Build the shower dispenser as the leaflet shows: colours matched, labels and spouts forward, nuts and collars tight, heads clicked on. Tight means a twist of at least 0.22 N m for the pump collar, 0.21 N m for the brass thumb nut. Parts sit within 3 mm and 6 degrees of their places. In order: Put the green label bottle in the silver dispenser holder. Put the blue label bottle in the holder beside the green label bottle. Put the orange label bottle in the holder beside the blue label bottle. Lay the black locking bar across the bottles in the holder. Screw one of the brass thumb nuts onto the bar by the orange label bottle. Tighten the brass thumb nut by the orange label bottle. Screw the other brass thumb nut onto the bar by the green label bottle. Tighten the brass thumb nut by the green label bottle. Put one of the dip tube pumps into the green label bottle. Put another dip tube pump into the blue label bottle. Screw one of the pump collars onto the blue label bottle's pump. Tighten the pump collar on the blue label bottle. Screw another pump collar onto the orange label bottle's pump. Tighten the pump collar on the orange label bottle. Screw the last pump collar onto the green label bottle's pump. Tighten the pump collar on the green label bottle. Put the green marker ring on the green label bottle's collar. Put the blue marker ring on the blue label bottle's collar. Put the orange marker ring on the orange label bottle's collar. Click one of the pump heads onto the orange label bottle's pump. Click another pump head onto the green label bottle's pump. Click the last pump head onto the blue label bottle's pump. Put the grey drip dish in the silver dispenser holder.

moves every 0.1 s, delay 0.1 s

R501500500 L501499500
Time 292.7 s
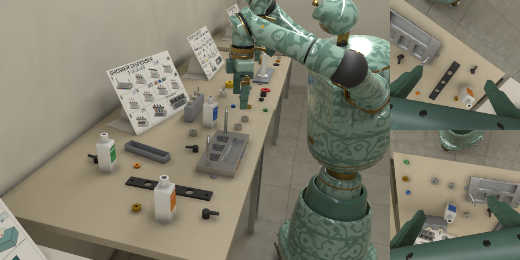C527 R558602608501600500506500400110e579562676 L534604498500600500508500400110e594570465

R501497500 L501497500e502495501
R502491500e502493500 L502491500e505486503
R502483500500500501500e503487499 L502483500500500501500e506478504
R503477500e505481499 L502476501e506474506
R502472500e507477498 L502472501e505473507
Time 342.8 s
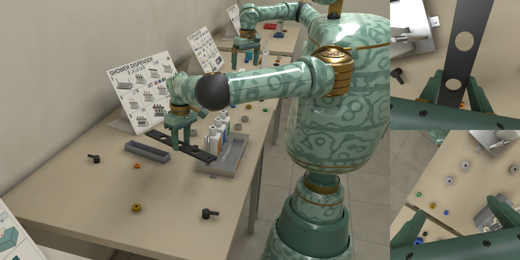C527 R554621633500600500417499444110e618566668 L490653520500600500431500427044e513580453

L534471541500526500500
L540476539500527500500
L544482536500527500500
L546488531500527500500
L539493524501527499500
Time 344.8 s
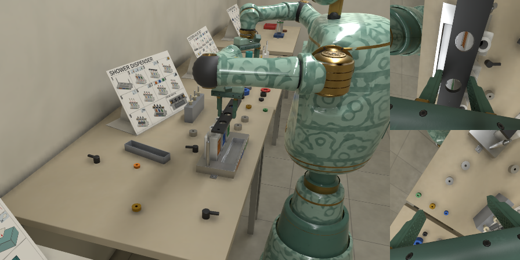C527 R554621633500600500417499444110e618566668 L528643553500600500405500530044e510577485

L483503505
L489502503
L493501502
L496500501
hold
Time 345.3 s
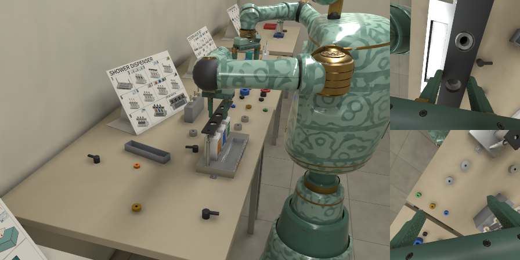C527 R554621633500600500417499444110e618566668 L520644556500600500405500530044e510579485

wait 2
L501500500
L501502500
L501503500
L500504500
L500505500
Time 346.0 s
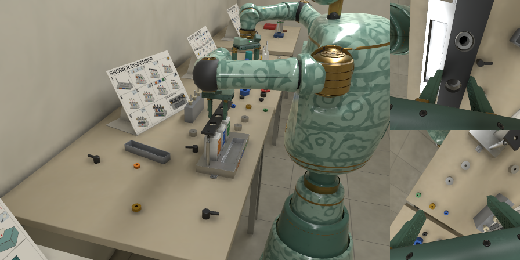C527 R554621633500600500417499444110e618566668 L520645556500600500405500530044e510580485

L500505499
L501505499
L501505500
L500504500
L500504500
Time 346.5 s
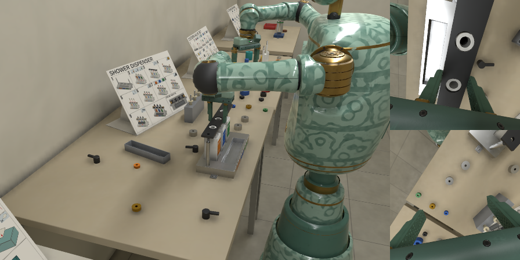C527 R554621633500600500417499444110e618566668 L520648556500600500405500530044e511582485

L500505500
L501505500
L501505499
L500505499
L500505500
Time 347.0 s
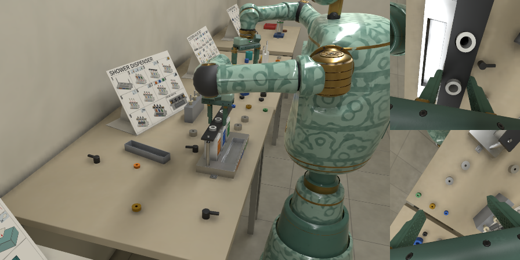C527 R554621633500600500417499444110e618566668 L520651556500600500405500530044e511584486

L500504500
L501504500
L501505499
L501504499
hold
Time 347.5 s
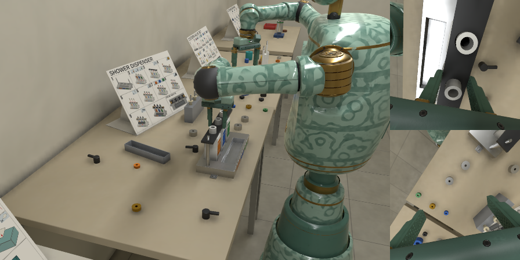C527 R554621633500600500417499444110e618566668 L520654556500600500405500530044e511586486

L500499500
hold
hold
hold
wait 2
L500500500500500500514
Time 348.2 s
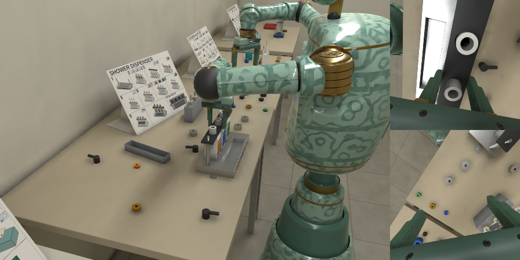C527 R554621633500600500417499444110e618566668 L520654556500600500405500530044e511586486

hold
hold
hold
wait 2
L501485499
L499472496500499500500
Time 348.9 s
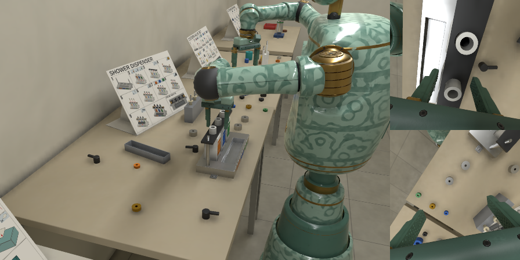C527 R554621633500600500417499444110e618566668 L520654556500600500405500530058e511586486

L492472480500492500500
L484480461500483500500
L479489449500477500500
L477495445500473500500
L476499444499470500500
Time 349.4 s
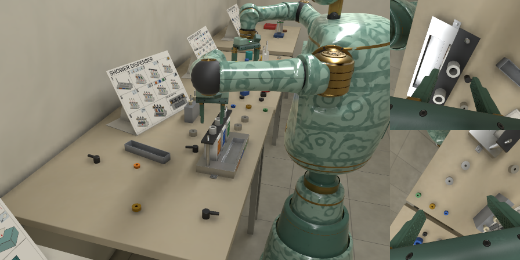C527 R554621633500600499417499444110e618566668 L513643539500600501400500504058e510577471

L475502446499469499495
L473505448499468499500
L471508450499468500500
L469512454500467500500
L468515457500467500500
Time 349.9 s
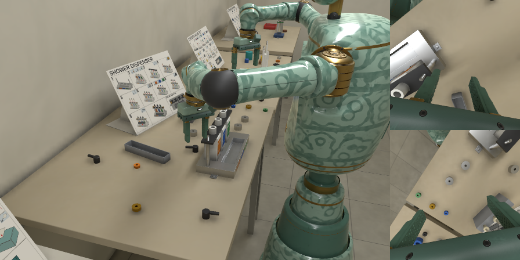C527 R554621633500600499417499444110e618566668 L499645511500600501415500448053e516575444

L467518460499468500500
L465521463499468500500
L463525467500468500500
L461527468500468501500
L460529470499469501500
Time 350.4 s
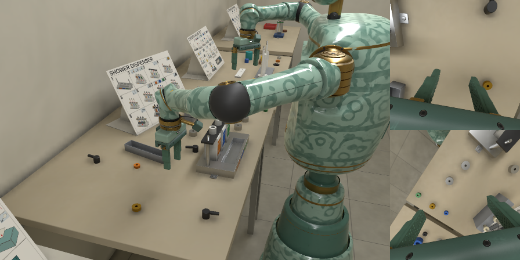C527 R554621633499600500417499444110e618566668 L480657490501600501461501408053e520579435

L460531471500469501500
L460532472500471501500
L462532473500475501500
L469529479500480501500
L478524485500486501500
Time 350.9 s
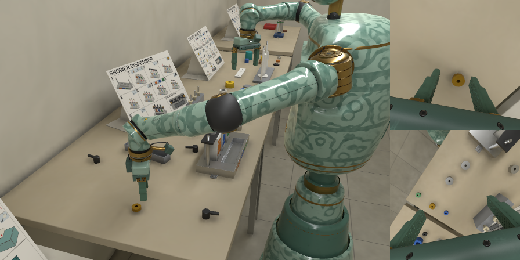C527 R554621633499600500417499444110e618566668 L460674474501600501512500401053e518589442

L489513493500493501500
L497504499
hold
hold
hold
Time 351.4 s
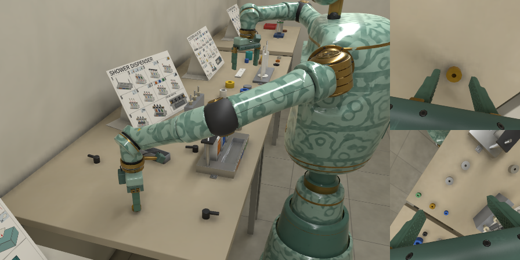C527 R554621633500600500417499444110e618566668 L456679471500600501522501402053e517594447

hold
hold
L499499501
hold
L500500501
hold
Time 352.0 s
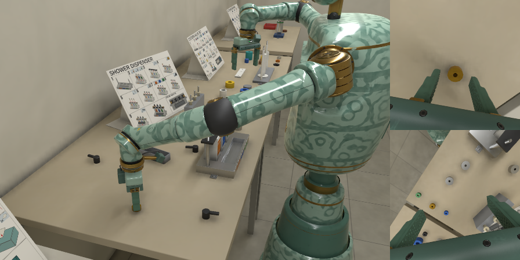C527 R554621633500600500417499444110e618566668 L455679472500600501522501402053e516594448

hold
L501500499
L501502499
L501503499
L500504500
L500505500
L500505500
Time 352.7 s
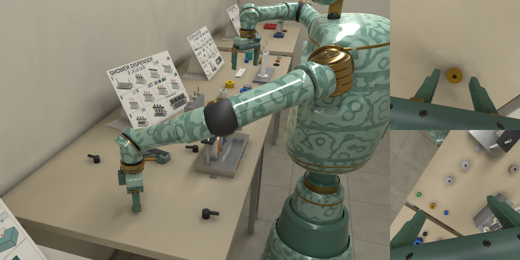C527 R554621633500600500417499444110e618566668 L455680472500600501522501402053e517595448

L500505500
L501505500
L501505500
L500505500
L500504500
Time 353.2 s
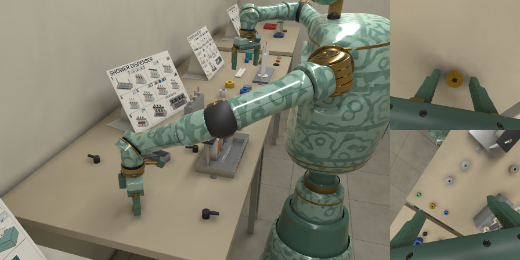C527 R554621633500600500417499444110e618566668 L455683472500600501522501402053e517597449

hold
hold
hold
hold
L500500500500500500460
L499500500500500500460
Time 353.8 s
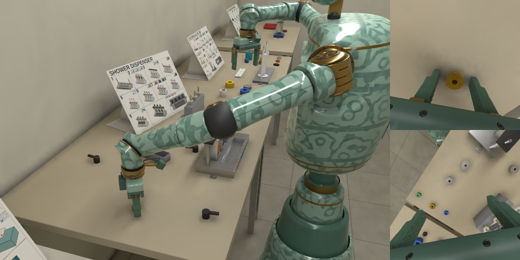C527 R554621633500600500417499444110e618566668 L455684472500600501522501402053e517598450

L499500500500500500460
L500499500500500500490
L501499500500500500490
L501499500500500500490
hold
hold
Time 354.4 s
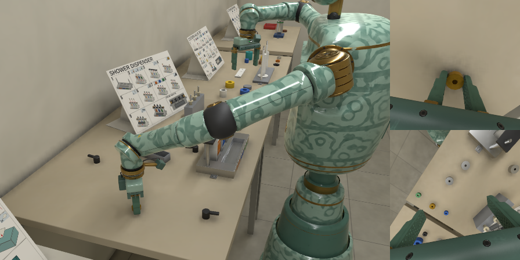C527 R554621633500600500417499444110e618566668 L455684472500600501522500402028e517598451

hold
L500500499
hold
hold
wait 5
L506488504
